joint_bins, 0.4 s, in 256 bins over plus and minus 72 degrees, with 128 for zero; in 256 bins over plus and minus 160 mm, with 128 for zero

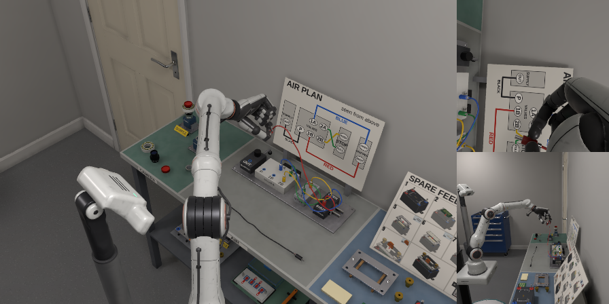R joints -42 21 70 -73 72 -12, 695 297 313, 38 -66 -65, 86 51 -2, 0, tips 24 52 154, 28 79 157, 9 64 89, -15 61 79, -31 59 72. Torso joints 430. Base. Camera -298 -419 1307, 55 51 -66, 67 -74 -1

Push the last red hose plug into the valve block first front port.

123 154 109 95 138 131 0 128 128 128 128 128 128 128 128 128 128 128 128 128 128 128 128 128 128 128
